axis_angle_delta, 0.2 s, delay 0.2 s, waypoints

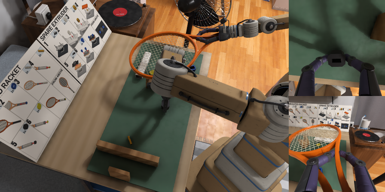R 556 -72 163, 70 63 -35, 67 -74 0, 5, tips 0 -10 145, 0 11 146. L 416 262 41, -1 0 -100, 71 -71 -1, 35, tips 0 26 146, 0 -26 146. Base. Camera -3 726 975, 45 -36 -82, -62 -78 0

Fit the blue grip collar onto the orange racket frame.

right position: 0.0 0.1 0.1; rotation: 0.80 0.53 0.28 0.3; gripper: 0.0; thumb: 0.0 2.7 -1.7; index: 0.0 -4.0 -2.8
left position: 0.0 -0.1 -1.1; rotation: -0.02 -0.23 0.97 1.1; gripper: 2.0; thumb: 0.0 -0.7 -0.2; index: 0.0 1.0 -0.2
base: 0.0 0.0 0.0
